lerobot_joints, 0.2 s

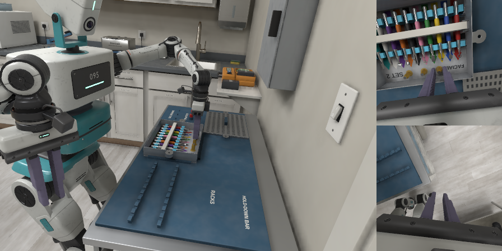R joints 137 85 -114 119 -75 108 56, 330 -400 159, 0 0 -100, -36 -93 0, 22. L joints 113 45 -121 100 104 -74 58, 474 244 39, 0 0 -100, -18 98 0, 22. Torso joints 310. Base. Camera 711 -708 533, -25 87 -42, 95 31 7
{"right_j1.pos": 137.0, "right_j2.pos": 85.0, "right_j3.pos": -114.2, "right_j4.pos": 118.9, "right_j5.pos": -75.4, "right_j6.pos": 107.7, "right_j7.pos": 56.1, "right_grip.pos": 17, "left_j1.pos": 113.3, "left_j2.pos": 44.9, "left_j3.pos": -121.1, "left_j4.pos": 99.7, "left_j5.pos": 104.4, "left_j6.pos": -73.6, "left_j7.pos": 58.4, "left_grip.pos": 17, "t1.pos": 309.7, "forward.pos": 0.0, "left.pos": 0.0, "turn_left.pos": 0.0}

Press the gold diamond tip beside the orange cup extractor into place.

{"right_j1.pos": 137.0, "right_j2.pos": 85.0, "right_j3.pos": -114.2, "right_j4.pos": 118.9, "right_j5.pos": -75.4, "right_j6.pos": 107.8, "right_j7.pos": 56.1, "right_grip.pos": 17, "left_j1.pos": 114.0, "left_j2.pos": 45.0, "left_j3.pos": -120.6, "left_j4.pos": 99.7, "left_j5.pos": 105.0, "left_j6.pos": -74.7, "left_j7.pos": 58.3, "left_grip.pos": 17, "t1.pos": 309.7, "forward.pos": 0.0, "left.pos": 0.0, "turn_left.pos": 0.0}
